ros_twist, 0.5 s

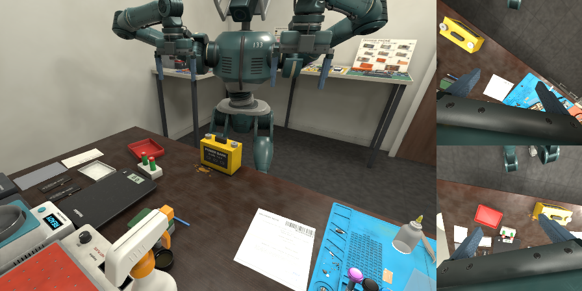R 362 -206 289, 0 0 -100, 0 100 0, 110. L 495 181 314, 0 0 -100, 0 100 0, 110. Base. Camera 1089 90 436, -86 -17 -48, -20 98 0

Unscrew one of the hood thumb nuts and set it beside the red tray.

right_twist: {linear: {x: 0.000, y: 0.000, z: 0.000}, angular: {x: 0.00, y: 0.00, z: 0.00}}
right_gripper: {position: 0.110}
left_twist: {linear: {x: 0.000, y: 0.000, z: 0.000}, angular: {x: 0.00, y: 0.00, z: 0.00}}
left_gripper: {position: 0.110}
cmd_vel: {linear: {x: 0.035, y: 0.097}, angular: {z: -0.216}}
